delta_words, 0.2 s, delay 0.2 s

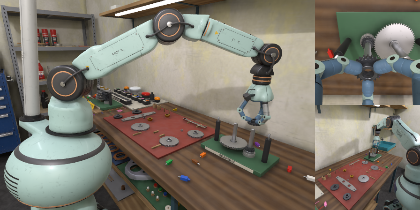R 374 280 675, 1 100 0, -14 0 99, 21, tips 0 -17 131, 17 9 132, -16 10 131. Base. Camera 1246, 0 30 95, 100 -1 0

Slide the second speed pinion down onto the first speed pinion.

R down 26 close 15t500522481i468485466m528481468 B500500500
